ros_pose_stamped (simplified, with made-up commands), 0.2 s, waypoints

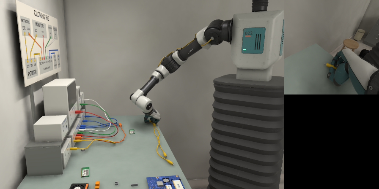R 23 -572 -4, -21 -47 -86, -92 40 1, 0, tips 18 35 105, 19 56 107, 7 44 64, -9 41 57, -21 40 52. Base. Camera 1167 192 470, -79 -57 -21, -58 81 0
pose: {position: {x: 0.0235, y: -0.5715, z: -0.0037}, orientation: {x: 0.530, y: -0.805, z: 0.144, w: 0.223}}
gripper: {position: 0.0000}
thumb: {thumb_x: 0.0178, thumb_y: 0.0350, thumb_z: 0.1054}
index: {index_x: 0.0186, index_y: 0.0557, index_z: 0.1075}
middle: {middle_x: 0.0067, middle_y: 0.0441, middle_z: 0.0636}
ring: {ring_x: -0.0094, ring_y: 0.0409, ring_z: 0.0571}
little: {little_x: -0.0213, little_y: 0.0404, little_z: 0.0519}
base: {forward: 0.0000, left: 0.0000, turn_left: 0.000}

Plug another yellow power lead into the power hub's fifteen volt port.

pose: {position: {x: 0.0240, y: -0.5715, z: 0.0067}, orientation: {x: 0.530, y: -0.805, z: 0.144, w: 0.223}}
thumb: {thumb_x: 0.0183, thumb_y: 0.0394, thumb_z: 0.1035}
index: {index_x: 0.0193, index_y: 0.0504, index_z: 0.1045}
middle: {middle_x: 0.0067, middle_y: 0.0445, middle_z: 0.0635}
ring: {ring_x: -0.0100, ring_y: 0.0414, ring_z: 0.0567}
little: {little_x: -0.0213, little_y: 0.0413, little_z: 0.0512}
base: {forward: 0.0002, left: -0.0001, turn_left: 0.000}
